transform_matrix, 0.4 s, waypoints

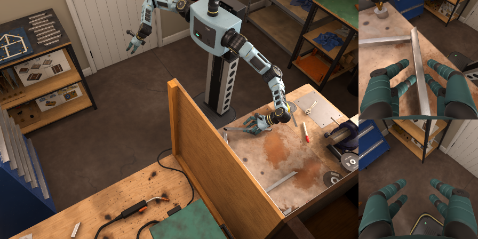R 431 -389 96, 32 -47 -82, -82 -57 0, 46, tips 19 -31 131, 19 31 131, -19 31 131, -19 -31 131. L 306 580 51, 47 -54 -70, -75 -66 0, 34, tips 19 25 131, 19 -25 131, -19 -11 131, -19 19 136. Base. Camera 1190 1037 1454, -37 -45 -82, -76 65 -2
right matrix: 0.468 -0.822 0.324 0.431 -0.676 -0.569 -0.469 -0.389 0.569 0.001 -0.822 0.096; gripper: 0.046; thumb: 0.019 -0.031 0.131; index: 0.019 0.031 0.131; middle: -0.019 0.031 0.131; ring: -0.019 -0.031 0.131
left matrix: 0.466 -0.747 0.474 0.306 -0.520 -0.665 -0.536 0.580 0.715 0.003 -0.699 0.051; gripper: 0.034; thumb: 0.019 0.025 0.131; index: 0.019 -0.025 0.131; middle: -0.019 -0.011 0.131; ring: -0.019 0.019 0.136
base: 0.000 0.000 0.000

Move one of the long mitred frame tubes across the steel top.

right matrix: 0.468 -0.822 0.324 0.431 -0.676 -0.569 -0.468 -0.390 0.569 0.000 -0.822 0.095; gripper: 0.045
left matrix: 0.464 -0.753 0.467 0.305 -0.528 -0.658 -0.537 0.580 0.712 0.002 -0.702 0.031; gripper: 0.035; thumb: 0.019 0.026 0.131; index: 0.019 -0.026 0.131; middle: -0.019 -0.001 0.127; ring: -0.019 0.009 0.133
